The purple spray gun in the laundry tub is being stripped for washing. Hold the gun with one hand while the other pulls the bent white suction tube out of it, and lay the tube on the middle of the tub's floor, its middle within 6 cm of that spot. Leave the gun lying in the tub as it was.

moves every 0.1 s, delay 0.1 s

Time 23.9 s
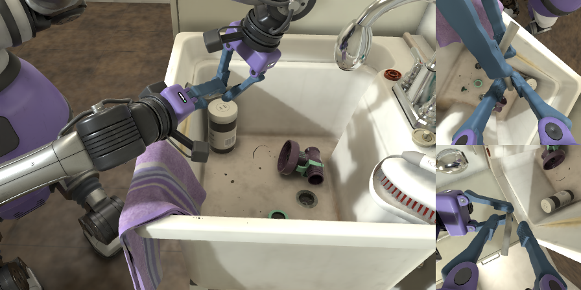C545 R498592374556527579440578516036e392596310 L503597380461591512437464569009e446532370

hold
R498499498
R495498494
R489497487 L502502500500501499500
R481496481 L505507501501501498500
R473498478 L511517503503503496500
R467502479 L518527506504505493500
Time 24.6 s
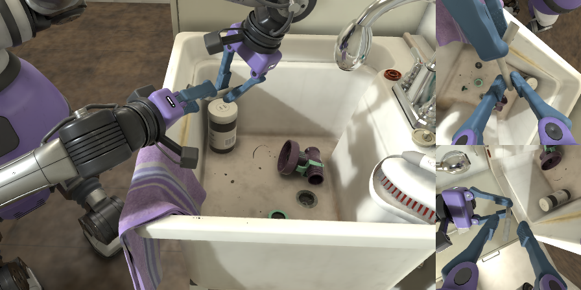C545 R491590368556527578440578517036e385598300 L505599380463592514437465569009e447534369

R463507483 L524536508506507491500e509518494
R460510486 L529542508507508489500
R460511488 L531545509507508488500
R460511488 L531546509507508488500
R461511489 L531546509506509488500
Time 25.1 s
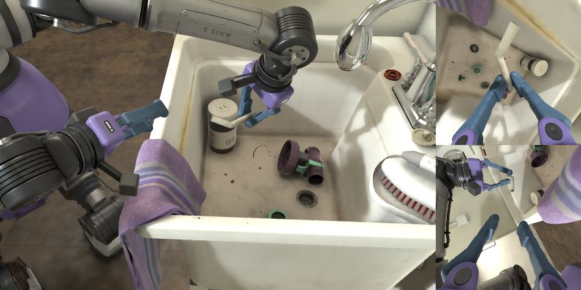C545 R471594359557527578440578517036e367605285 L520621385483594529441466573009e453548365

R463511490 L530546509505509488500
R470509492 L529547508501508489500e510525499
R479506494 L526549506495507490500e515519504
R488503497 L522550505490507492500e518514508
R495502499 L519551504486507493500e522509513
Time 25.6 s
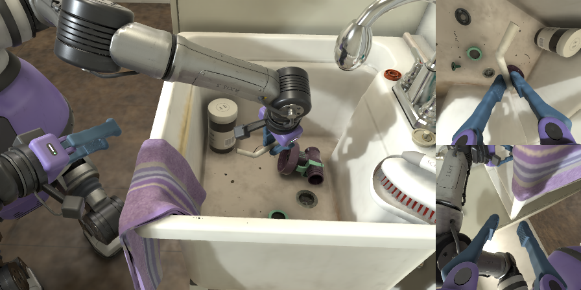C545 R455599354556526578440578517036e354609279 L535647389505595531447477581009e461561366

L519552504483507493500e527509518
R500500500 L518552504482506494500e528516520
L517550504483506494500e525527518
L516548504484506494500e521533517
Re500500500 L514543503487505495500e516536516
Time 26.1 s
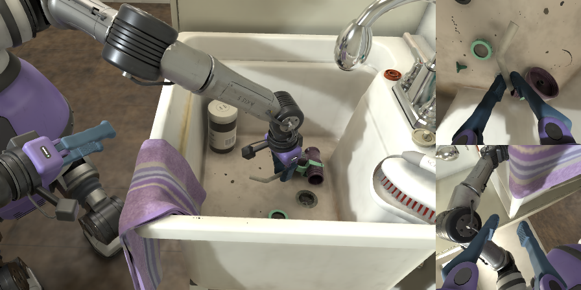C545 R454599354556527578440578516036e354609279 L544674391517599500456507590009e474574376

L511538502490504496500e509538512
L507530501493502497500e503533508
L502523500e498529503
L500515499e497519501
L499510499e498511501
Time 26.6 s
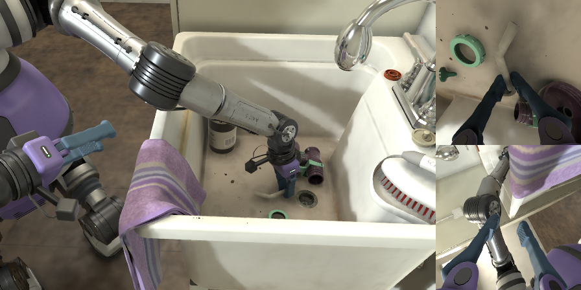C545 R454599354556527578440578516036e354609279 L548692392521597487461521590009e476590379

L500505500500501500519
hold
hold
hold
hold
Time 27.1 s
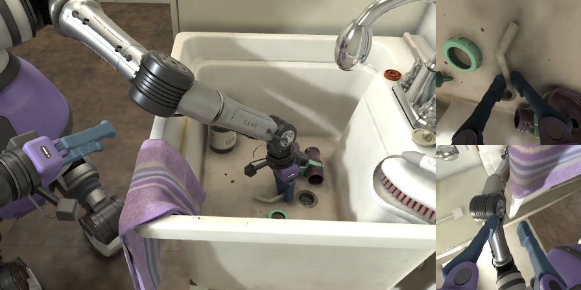C545 R454599354556526578440578516036e354609279 L548693392522597486462521590027e476591380

L499503502
hold
hold
L497494503
L495484504500500500540
L494469503500500500540
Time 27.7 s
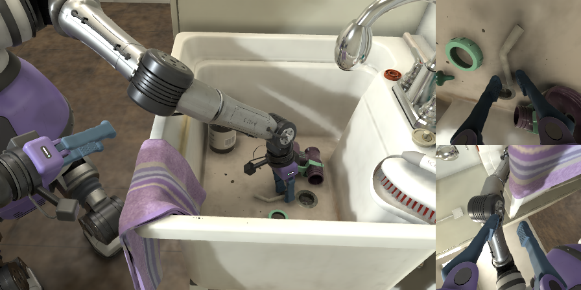C545 R454599354556527578440578516036e354609279 L547690393521597486462521590030e475588378

L492460504500500500540
L491456503500500500500
L492455502
L492455500
L493457500
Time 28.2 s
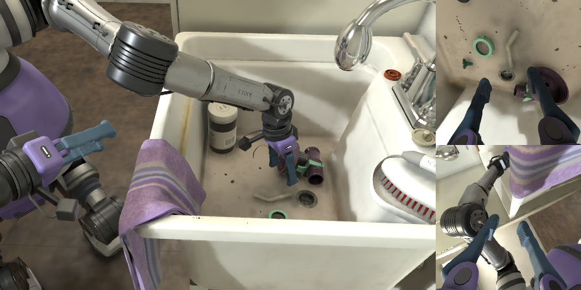C545 R454599354556526579440578516036e354609279 L543666394522597486461521590070e469571371

L494465501
L496476501
L498488500
hold
L500500500
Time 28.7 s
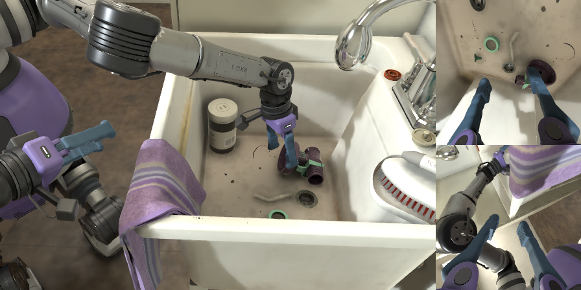C545 R454599354556527579440578516036e354609279 L541655394522597487461521590070e466564369

hold
hold
hold
hold
hold
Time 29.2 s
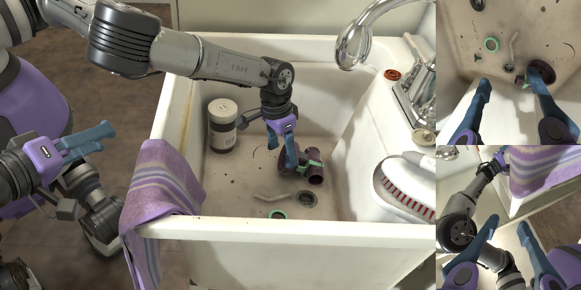C545 R454599354556527578440578516036e354609279 L541655394522597487461521590070e466564369

hold
hold
hold
hold
hold
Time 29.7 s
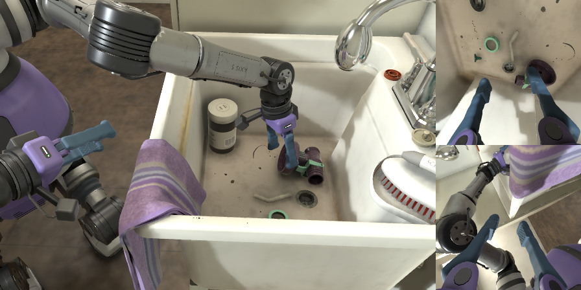C545 R454599354556527578440578516036e354609279 L541655394522597487461521590070e466564369

done
